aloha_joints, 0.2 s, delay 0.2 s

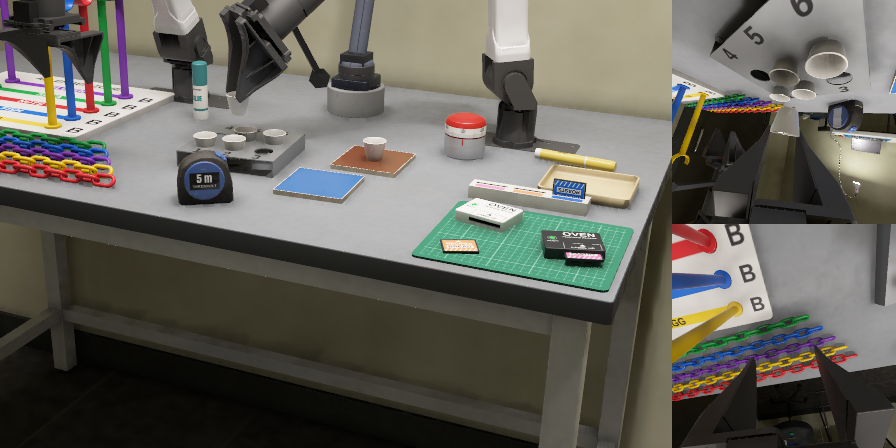R joints 0 22 79 77 90 1, 398 -300 120, 6 0 -100, 1 100 0, 75. L joints 58 4 118 7 105 12, 324 -54 103, 62 -50 -61, 63 78 -1, 34. Camera 1584 646 483, -85 -37 -38, -40 92 2
[1.006, 0.078, 2.055, 0.117, 1.825, 0.208, 0.45, -0.003, 0.376, 1.373, 1.337, 1.570, 0.009, 1.00]

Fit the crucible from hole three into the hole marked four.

[1.106, 0.212, 1.963, 0.109, 1.902, 0.276, 0.43, -0.003, 0.376, 1.373, 1.337, 1.570, 0.009, 1.00]
